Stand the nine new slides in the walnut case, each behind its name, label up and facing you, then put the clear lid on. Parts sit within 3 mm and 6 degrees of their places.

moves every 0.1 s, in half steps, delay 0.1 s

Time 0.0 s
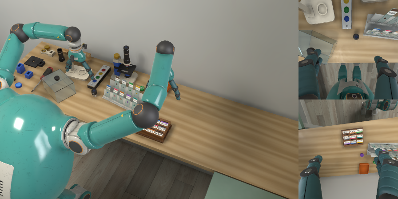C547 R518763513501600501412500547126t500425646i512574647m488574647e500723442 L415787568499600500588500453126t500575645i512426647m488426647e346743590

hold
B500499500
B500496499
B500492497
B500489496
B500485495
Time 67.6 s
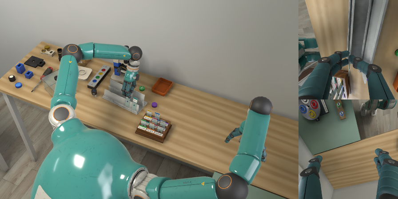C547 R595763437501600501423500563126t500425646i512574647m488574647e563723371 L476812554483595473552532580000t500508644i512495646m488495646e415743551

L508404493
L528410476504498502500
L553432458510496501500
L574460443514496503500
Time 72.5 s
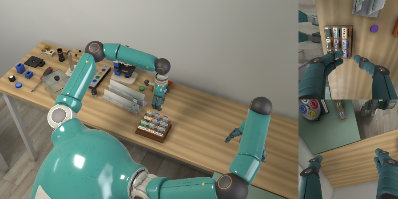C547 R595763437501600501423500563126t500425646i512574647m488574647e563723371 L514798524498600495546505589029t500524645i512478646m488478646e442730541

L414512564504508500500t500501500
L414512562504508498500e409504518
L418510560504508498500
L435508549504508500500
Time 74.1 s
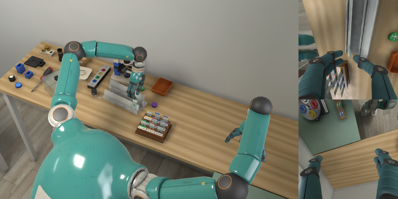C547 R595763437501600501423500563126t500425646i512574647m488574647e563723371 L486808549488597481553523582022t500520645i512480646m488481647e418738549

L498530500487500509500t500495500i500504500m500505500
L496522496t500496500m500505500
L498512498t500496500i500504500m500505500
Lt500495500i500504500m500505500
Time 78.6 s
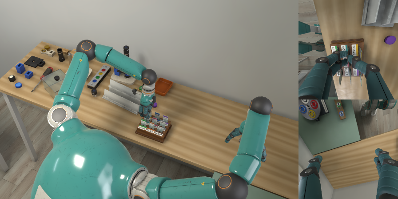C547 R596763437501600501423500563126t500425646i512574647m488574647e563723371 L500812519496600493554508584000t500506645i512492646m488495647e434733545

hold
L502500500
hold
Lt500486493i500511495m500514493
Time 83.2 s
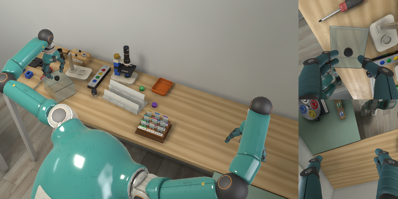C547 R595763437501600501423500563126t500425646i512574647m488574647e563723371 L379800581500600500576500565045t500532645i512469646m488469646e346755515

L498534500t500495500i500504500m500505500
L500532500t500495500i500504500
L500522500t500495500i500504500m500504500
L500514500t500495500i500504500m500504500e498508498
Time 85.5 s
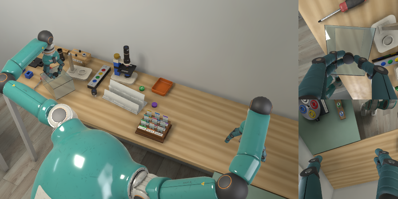C547 R595763437501600501423500563126t500425646i512574647m488574647e563723371 L379799581500600500576500565019t500521645i512485646m488484646e346754515

L537414479500498500500t500480492i500516494m500516494e513468509
L564440466500494500500e513466507
L585468454498490500500t500481492
L595488451498488500500i500515494
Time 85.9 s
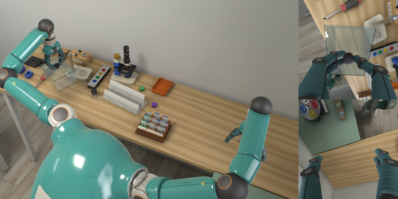C547 R595763437501600501423500563126t500425646i512574647m488574647e563723371 L387782577500600501575500567018t500520645i512486646m488484646e348749517

L599496449500490500500
L599500449500490500500
L597498449500488498500
L599498449498488498500
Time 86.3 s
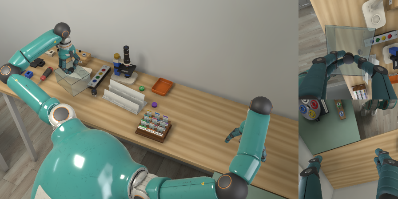C547 R595763437501600501423500563126t500425646i512574647m488574647e563723371 L407781566499600501569500572018t500520645i512486646m488484646e352746521

L599500447498490498500
L597500449498490498500
L597498449500490498500
L599498449500488500500
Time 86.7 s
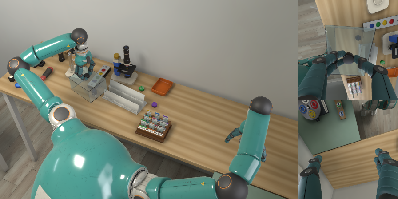C547 R595763437501600501423500563126t500425646i512574647m488574647e563723371 L428781555500600500563500578018t500520645i512486646m488484646e361743530

L599498447500488500500e575476545
L599498447498490498500e579472539
L597496449500490498500e585472534
L597500449498488500500e592474532
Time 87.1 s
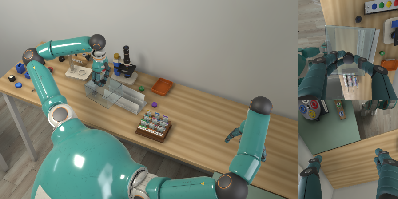C547 R595763437501600501423500563126t500425646i512574647m488574647e563723371 L449781544500600500557500582018t500520645i512486646m488484646e377739540

L599500449498488500500e598472525
L599498449500490498500
L597498447500490498500
L597498447500490498500
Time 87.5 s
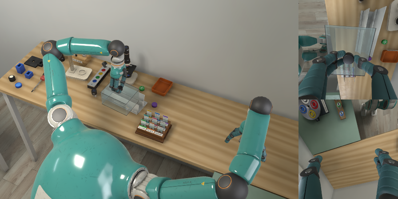C547 R595763437501600501423500563126t500425646i512574647m488574647e563723371 L470781533499600500550500587018t500520645i512486646m488484646e398733546

L597500449500490500500m500517493
L597502449500492500500e605482489
L593506451500494498500e599488483
L585506454e589492480
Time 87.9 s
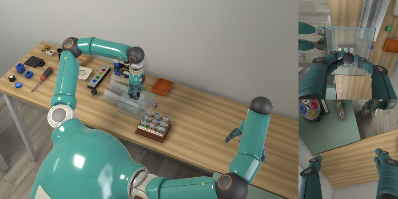C547 R595763437501600501423500563126t500425646i512574647m488574647e563723371 L491781522499600500544501590018t500521645i512486646m488485646e421730546

L571506461500498498500e575496479
L550502472e553496482
L531502484e533498488
L517500491
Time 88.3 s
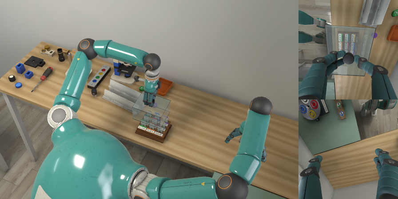C547 R596763437501600501423500563126t500425646i512574647m488574647e563723371 L507783514499600500542500591018t500521645i512486646m488485646e437728541

L508500495
hold
L500498500
hold
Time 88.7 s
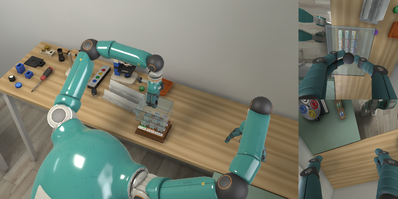C547 R595763437501600501423500563126t500425646i512574647m488574647e563723371 L509783513500600500542500591018t500521645i512486646m488485646e440728540

hold
L498510500498498498500
L496522498498498496500
L496534500
L498540500
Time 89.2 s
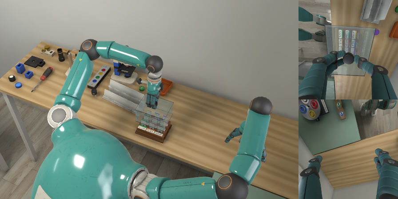C547 R595763437501600501423500563126t500425646i512574647m488574647e563723371 L509785513501600499541500591018t500521645i512486646m488485646e439729542

L500542500
L500538500
L500530500
L500524500
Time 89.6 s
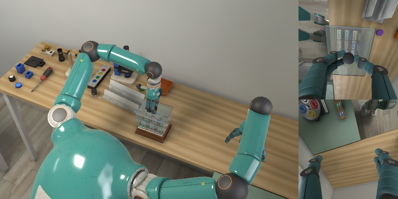C547 R596763437501600501423500563126t500425646i512574647m488574647e563723371 L509794513502600499541500591018t500521645i512486646m488485646e439733543

L500520500
L500522500
L500524500
L500524500
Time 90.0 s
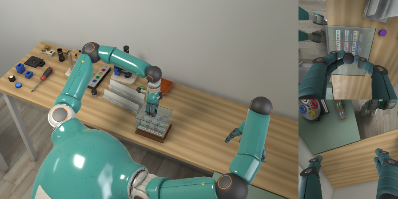C547 R595763437501600501423500563126t500425646i512574647m488574647e563723371 L509799513502600499541500591018t500521645i512486646m488485646e440736544

L500520500
L500518500
L500512500
L500506500i500514495m500517492
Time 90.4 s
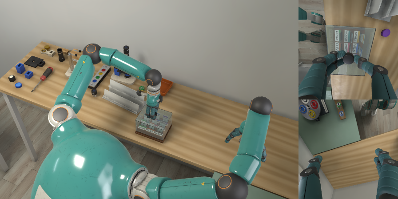C547 R595763437501600501423500563126t500425646i512574647m488574647e563723371 L509804513502600499541500591018t500521645i512486646m488485646e440738545

L500502500
hold
hold
hold
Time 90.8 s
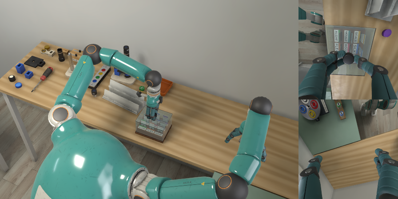C547 R595763437501600501423500563126t500425646i512574647m488574647e563723371 L509805513502600499541500591018t500521645i512486646m488485646e440739545

L500502500t500490497i500507498m500509497
Lt500499500i500501500m500501500
Lt500501500i500499500m500499500
Lt500502500i500497500m500497500
L500500500t500503500i500496500m500496500
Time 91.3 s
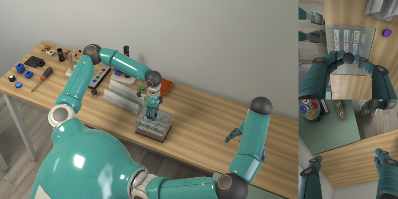C547 R595763437501600501423500563126t500425646i512574647m488574647e563723371 L509805513502600499541500591022t500523645i512484647m488483646e440739545

L500494500t500508500i500488500m500490500
L500480500t500517500i500480500m500482500
L500462500t500514500i500482500m500483500
L500442500t500508500
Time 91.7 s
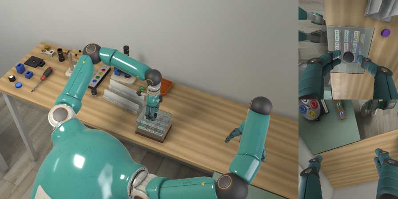C547 R595763437501600501423500563126t500425646i512574647m488574647e563723371 L509802513502600499541500591046t500534646i512471647m488471646e440738545

L498426500e491462487
L500416500
L500416498
L500430498
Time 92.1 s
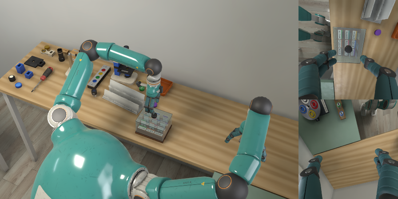C547 R595763437501600501423500563126t500425646i512574647m488574647e563723371 L509786513502600499541500591058t500538646i512463647m488463646e439731542

L500450500
L500476500
L500492500
hold
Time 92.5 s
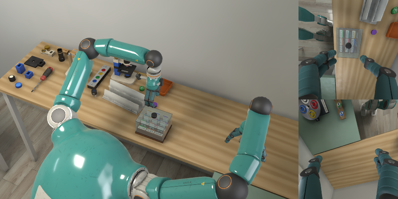C547 R595763437501600501423500563126t500425646i512574647m488574647e563723371 L509777513502600499541500591058t500538646i512463647m488463646e438727540

hold
hold
hold
hold
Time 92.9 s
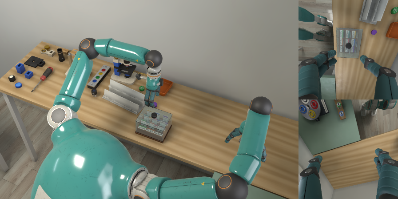C547 R595763437501600501423500563126t500425646i512574647m488574647e563723371 L509777513502600499541500591058t500538646i512463647m488463646e438727540

hold
hold
hold
hold
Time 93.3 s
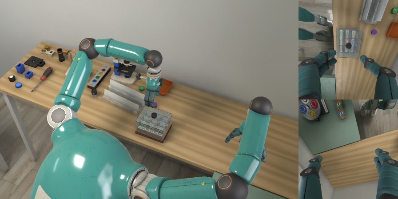C547 R595763437501600501423500563126t500425646i512574647m488574647e563723371 L509777513502600499541500591058t500538646i512463647m488463646e438727540

done
